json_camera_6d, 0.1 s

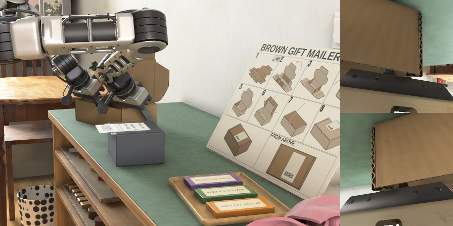R -68 17 1491, 44 65 62, -72 -16 68, 12. L -217 -15 1633, 44 65 61, -73 -14 67, 12. Base. Camera 340, 1 -98 -20
{"right": {"position": [-0.068, 0.017, 1.491], "rotation": [-0.539, 0.740, -0.402, -0.719, -0.156, 0.678], "gripper": 0.012}, "left": {"position": [-0.217, -0.015, 1.633], "rotation": [-0.525, 0.744, -0.413, -0.727, -0.139, 0.673], "gripper": 0.012}, "base": [0.000, 0.000, 0.000]}

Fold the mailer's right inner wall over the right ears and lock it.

{"right": {"position": [-0.065, 0.015, 1.492], "rotation": [-0.550, 0.720, -0.423, -0.719, -0.150, 0.679], "gripper": 0.022}, "left": {"position": [-0.217, -0.017, 1.636], "rotation": [-0.541, 0.723, -0.429, -0.727, -0.146, 0.671], "gripper": 0.022}, "base": [0.000, 0.000, 0.000]}
